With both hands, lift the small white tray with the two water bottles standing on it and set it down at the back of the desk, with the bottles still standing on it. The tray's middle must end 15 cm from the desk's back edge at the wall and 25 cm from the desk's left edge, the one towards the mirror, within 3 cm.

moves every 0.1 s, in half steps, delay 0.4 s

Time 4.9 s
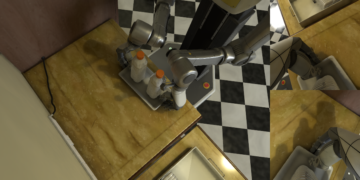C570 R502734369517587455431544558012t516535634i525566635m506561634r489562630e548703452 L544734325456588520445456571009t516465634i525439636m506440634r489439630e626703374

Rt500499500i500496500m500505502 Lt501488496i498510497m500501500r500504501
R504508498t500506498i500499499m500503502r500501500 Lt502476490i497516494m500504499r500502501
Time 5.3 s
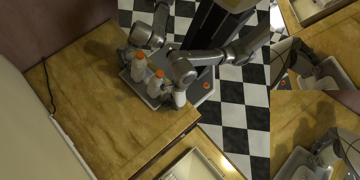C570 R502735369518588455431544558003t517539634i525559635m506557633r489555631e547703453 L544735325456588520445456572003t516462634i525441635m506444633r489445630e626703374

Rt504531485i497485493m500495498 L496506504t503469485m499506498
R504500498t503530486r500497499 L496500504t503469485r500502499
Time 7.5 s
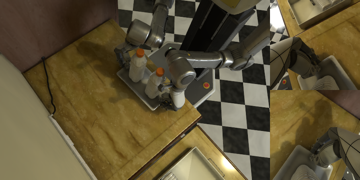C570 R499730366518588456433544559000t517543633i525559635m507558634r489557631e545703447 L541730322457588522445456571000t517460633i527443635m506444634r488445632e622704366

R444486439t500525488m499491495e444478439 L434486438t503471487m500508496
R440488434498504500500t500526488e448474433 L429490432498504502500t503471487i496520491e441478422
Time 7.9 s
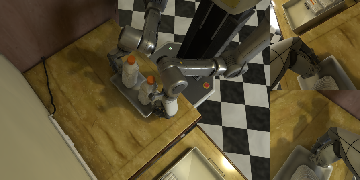C570 R492728358519588456434544561000t517543633i525559635m507558634r489557631e536701441 L532728313458588523445455571000t517459633i525443635m506444634r488445632e615703359

R437494432498504502500t500525489e446460435 L425492429500504502500t503472487i495521490e462448376
R439494432498504502500t500525489e430454446 L429494432500504502500t502472487e455446399
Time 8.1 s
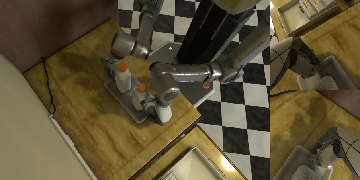C570 R485728352518588456435544562000t517543633i525560635m507558633r489556631e530699435 L525728306459588524446456572000t517459633i524443635m506444634r489446631e608701353

R446494437t500525489e419448457 L436494438498504502500t502472487e447452431
R450494445498504500500t500525488e421448463 L440494446t502472487i497521490e443458456
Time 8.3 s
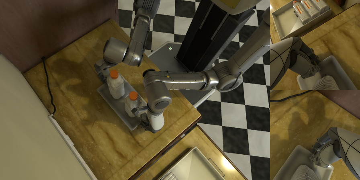C570 R478728344518588456436544563000t517543633i525560635m507558633r489556631e525696429 L518728299459588524447456573000t517459633i526443636m506444634r489446631e603699343

R457496455t500525488i497483492e438450466 L447494455498502502500t502472487r500506497
R463498462t500525488e460458465 L456496463500502502500t502472487
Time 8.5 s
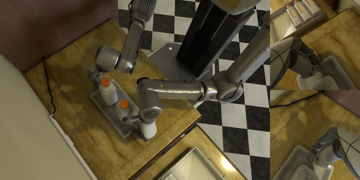C570 R471728337517588456437544564000t517543633i525560635m507558633r489556630e519692422 L510729291460588525449456573000t517459633i524443636m506444634r489446630e600694330

R474498470498502502500t500525489e478466465 L466500470t502472487
R482500475t500525489 L476502477498502502500t502472487
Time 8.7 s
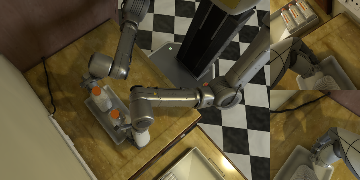C570 R465729331517588456437544564000t517543633i525560635m507558633r489555630e511687418 L504729284460588525450456574000t517459633i523442636m506444634r489446630e595689322

R489502483t500525489 L485502487t502472487
R493502490t500525489 L490502495t502472487
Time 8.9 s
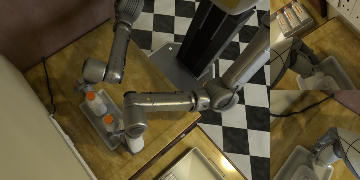C570 R460730326516588456438544565000t517543633i525560635m507558633r489556630e504682415 L498730279460588526450456574000t517459633i525443636m506444634r489446630e590685319

R498504496t500525489 L494504500t502472487
R502504498498500500500t500525489 L496504502t502472487
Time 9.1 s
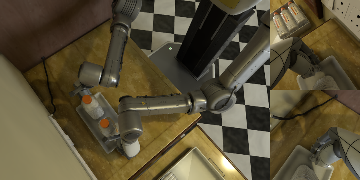C570 R457731323515588456438544566000t517543633i526559635m507558633r489556630e502678410 L495731275460588526451455575000t517459633i525443636m506444634r488446630e585681316

R504504500t500525489 L498504502t502472487
R504502500t500525488 L498502504t501472487
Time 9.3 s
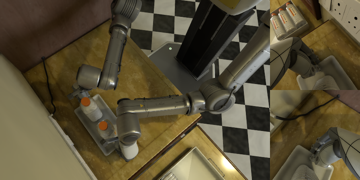C570 R456732322515588456438544566000t517543633i526559635m507558633r489556630e501677409 L494732274460588526451455575000t517459633i525443636m506444634r488446630e584681316

R502502500t500525489 L498502504t501472487r501507496
R502502500t500525489i496484493 L498502504t501472487
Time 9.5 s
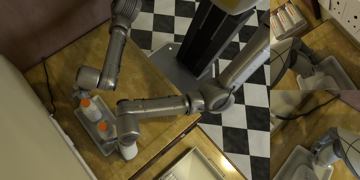C570 R456733322515588455439544566000t517543633i526559635m507558633r489556630e501677409 L493734274460588526451455575000t517459633i525443636m506444634r488446630e583681316

Rt500525488 Lt501472487m500506497
Rt500525488 Lt501472487r500506496
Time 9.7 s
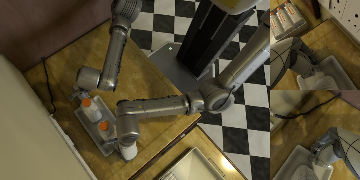C570 R456734322515588455439544565000t517542633i526559635m507558633r489556631e502677409 L493735274460588526451456575000t517459633i525443636m506444634r488446631e583681317

Rt500526488 Lt501471487i496519491
Rt500526488 Lt501471487m499505498
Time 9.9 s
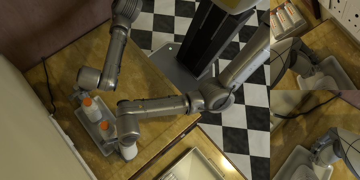C570 R456735322515588455438544565000t517542633i525559634m507557633r489556630e502677408 L493735274459588525451456575000t517460633i525444636m506445633r489446630e583680317

R504500498t500520492i498489495m499494497r500496498 Lt501478492i497514494m499504499r500504498
R506494496t500507498i500496499m500498499r500499499 L499494508t500492498i501506498m500502500r500502499
R508488495t500499500i501500500m500501500r500501500 L497488512t500501500i502500500m501500500r500500501
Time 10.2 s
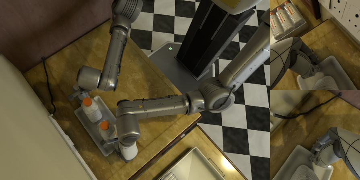C570 R456735322515588455438544565000t517542633i524559634m507557633r489556630e502677408 L493735274459588525451456575000t517460633i525444635m507445633r490446630e583680317

R508484495i500500499 L497486510i502500500m500500499r500500499
R506482498t500498500i499499499r500500499 L498482506t500502500i501500500m500500499r500500499
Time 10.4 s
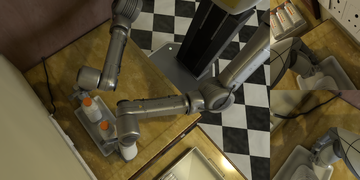C570 R456735322515588455438544565000t517542633i524558634m507557632r489555630e502677408 L493735274459588525451456575000t517460633i522444635m507445633r490446630e583680317

R499476508i499498499m500498499r500499499 L508478497i500501499
R489470521t499496500i499499499m500500499r500501499 L517470489t499503500i499500499m500500499r500499499
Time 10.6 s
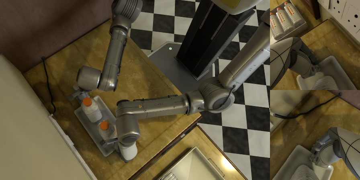C570 R456735322515588455438544565000t517542633i524559635m507558633r489556631e502677408 L493734274459588525451456575000t517460634i523443636m507444634r490445630e583680317

R484460533t499494500i500504499m500505499r500505499e475498524 L531460482t499506500i499495498m500494499r500495500
R483456541t499494500i501506500m500507501r500510500e460496539 L541456481t499506500i500491499m500491500r500490500
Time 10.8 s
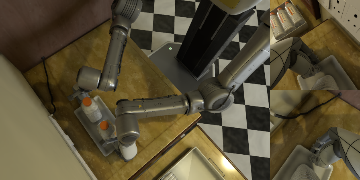C570 R456734321515588455439544565004t517542633i525563635m507561634r489559631e502677408 L493734274460588526451456575003t517460634i525440637m508441635r490443631e583681317

R487458543t499496501i501505501m500506502r500508501e455494543 L547456487m499492501r499491501
R493460541m499503502r500505501e459494543 L552460495r499494501
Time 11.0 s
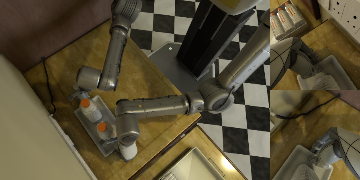C570 R456732322515588455439544565005t517540633i524563635m507561634r489559631e502677409 L493733274460588526451456575006t517461634i526438637m507440635r490442631e583681316

R500464536t500499501e472496532 L548464503
R504466528e485498521 L543468509t500500501
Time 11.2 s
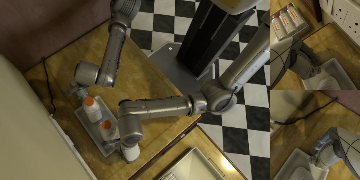C570 R454727326515588455438544565011t516536633i524565634m507564633r489562630e497678414 L498727271459588526451456575012t516465634i524437635m507437634r490439630e588681314

R505474520 L531474512
R505484512 L519484511
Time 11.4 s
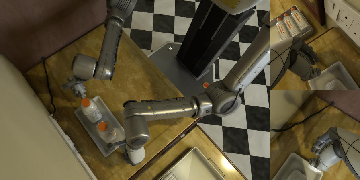C570 R452724329515588454438544565016t516534633i525567635m507567634r489567631e495678417 L501724270459588525451456575019t516468634i525432635m507433634r489434631e590682313

R502492506 L508492505
hold
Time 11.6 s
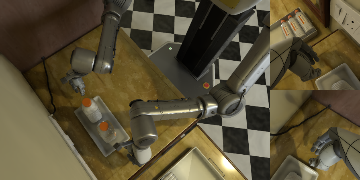C570 R452719334515588454438544565018t516533634i525568635m506568635r489569631e491678422 L507719270459588525451456575020t516468634i525431635m506432635r489431631e596684313

hold
Rm500501500
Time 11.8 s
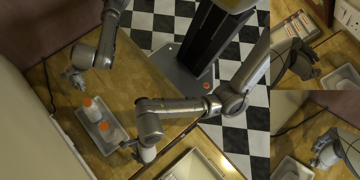C570 R453717335515588454438544565019t516533634i525568635m506568635r489569631e491678423 L510717271459588526451456575020t515468634i525431635m506432635r489431631e598684313

hold
hold
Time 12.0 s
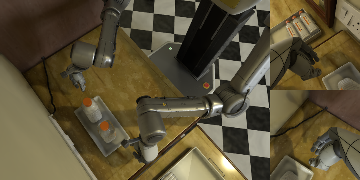C570 R453717336515588455438544565019t516533634i525568635m506568635r489569631e491678423 L511717272459588526451456575020t515468635i525431635m506432635r489431631e598684313

hold
hold
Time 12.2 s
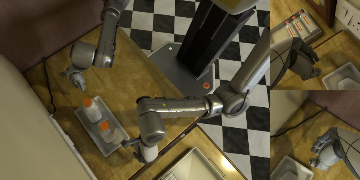C570 R453717336515588455438544565019t516533634i525568635m506568635r489569631e491678423 L511717272460588526451455575020t515468635i525431635m506432635r489431631e598684313

hold
hold
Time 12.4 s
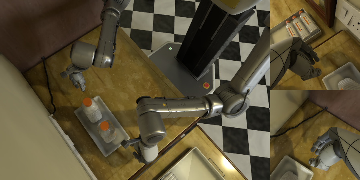C570 R453717336515588455438544565019t516533634i525568635m506569635r489569631e491678423 L511717272460588526451455575020t515468635i525431635m506432635r489431631e598684313

hold
hold
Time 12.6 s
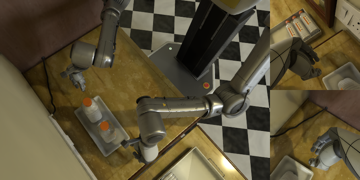C570 R453717336515588455438544565019t516533634i525568635m506569635r489569631e491678423 L511717272460588526451455575020t515468635i525431635m506432635r489431631e598684313

hold
hold
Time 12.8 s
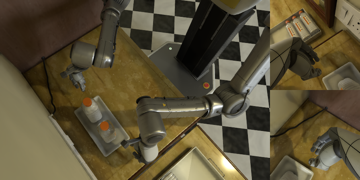C570 R453717336515588455438544565019t516533634i525568635m506569635r489569631e491678423 L511717272460588526451455575020t516468635i525431635m506432635r489431631e598684313

done
